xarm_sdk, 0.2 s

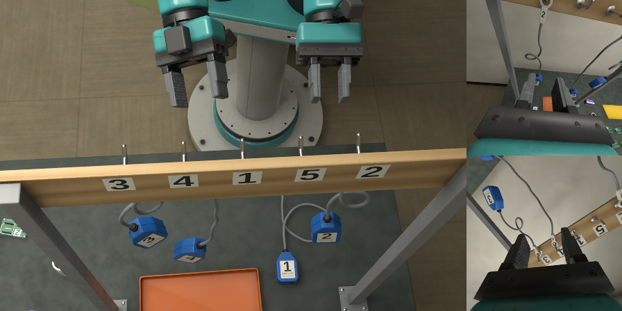R 732 -19 612, 86 36 -36, -17 88 45, 56. L 676 170 593, 95 20 -25, 20 -98 -2, 31. Camera 1169 107 1379, -42 -7 -91, -20 98 2
right.set_servo_cartesian([731.7, -18.5, 611.8, 129.1, 54.8, 146.1])
right.set_gripper_position(508)
left.set_servo_cartesian([676.0, 170.4, 593.4, -176.2, -75.4, 7.9])
left.set_gripper_position(285)

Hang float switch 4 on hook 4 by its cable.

finish()
